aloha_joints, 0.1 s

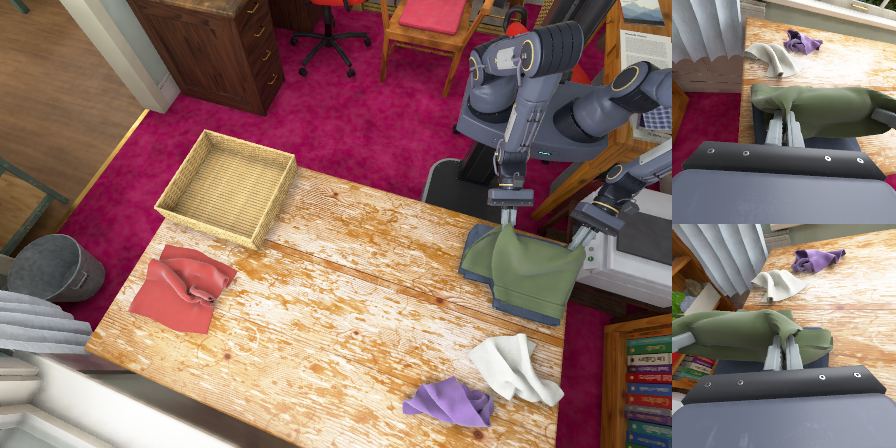R joints -29 55 -11 126 11 -53 -3, 502 -25 923, 81 25 -53, 21 -97 -13, 5. L joints 1 44 -9 131 -16 -52 -6, 500 162 924, 81 -25 -53, -21 -97 13, 5. Torso joints 564. Base. Camera 1016 -351 1837, -38 -17 -91, -32 95 -4
[0.018, 0.773, -0.154, 2.294, -0.283, -0.900, -0.105, 0.04, -0.505, 0.960, -0.201, 2.202, 0.199, -0.918, -0.057, 0.05, 0.564, 0.000, 0.000, 0.000]

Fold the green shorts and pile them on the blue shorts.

[0.006, 0.780, -0.168, 2.296, -0.283, -0.913, -0.097, 0.04, -0.506, 0.965, -0.201, 2.203, 0.200, -0.924, -0.058, 0.00, 0.565, 0.000, 0.000, 0.001]
